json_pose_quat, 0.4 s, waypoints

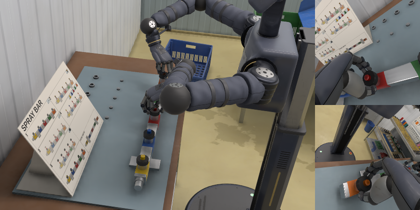R 439 -148 104, 0 0 -100, -76 65 0, 39, tips 15 17 125, 24 71 126, 6 70 126, -10 40 66, -21 39 59. L 431 134 104, 0 0 -100, -97 -25 0, 38, tips 15 -19 125, 24 -72 126, 6 -72 126, -10 -40 66, -21 -39 59. Camera 244 1467 1063, 11 -81 -57, -98 -17 5
{"right": {"position": [0.439, -0.148, 0.104], "rotation": [0.000, 0.421, -0.907, 0.000], "gripper": 0.039, "thumb": [0.015, 0.017, 0.125], "index": [0.024, 0.071, 0.126], "middle": [0.006, 0.070, 0.126], "ring": [-0.010, 0.040, 0.066], "little": [-0.021, 0.039, 0.059]}, "left": {"position": [0.431, 0.134, 0.104], "rotation": [0.002, -0.792, 0.611, 0.000], "gripper": 0.038, "thumb": [0.015, -0.019, 0.125], "index": [0.024, -0.072, 0.126], "middle": [0.006, -0.072, 0.126], "ring": [-0.010, -0.040, 0.066], "little": [-0.021, -0.039, 0.059]}}

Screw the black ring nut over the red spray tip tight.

{"right": {"position": [0.439, -0.147, 0.104], "rotation": [0.001, 0.368, -0.930, 0.000], "gripper": 0.021, "thumb": [0.016, 0.035, 0.121], "index": [0.023, 0.063, 0.124], "middle": [0.006, 0.062, 0.123], "ring": [-0.010, 0.040, 0.063], "little": [-0.021, 0.039, 0.057]}, "left": {"position": [0.432, 0.134, 0.104], "rotation": [0.001, -0.757, 0.654, 0.000], "gripper": 0.020, "thumb": [0.017, -0.043, 0.119], "index": [0.023, -0.059, 0.123], "middle": [0.006, -0.060, 0.122], "ring": [-0.010, -0.040, 0.063], "little": [-0.021, -0.039, 0.056]}}
